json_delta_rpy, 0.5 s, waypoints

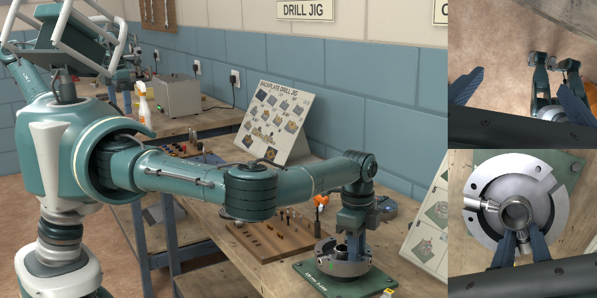R 455 -484 65, 0 0 -100, 94 33 0, 22. L 269 318 312, 0 0 -100, 0 -100 0, 110. Base. Camera -267 -1118 628, 51 80 -31, 83 -55 -7

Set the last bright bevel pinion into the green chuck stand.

{"right": {"position": {"x": -1.5, "y": 11.7, "z": 40.8}, "rotation": {"roll": 0.0, "pitch": 0.0, "yaw": 2.3}}, "left": {"position": {"x": -0.1, "y": 0.0, "z": 0.0}}, "base": {"forward": -0.3, "left": -0.2, "turn_left": 0.0}}
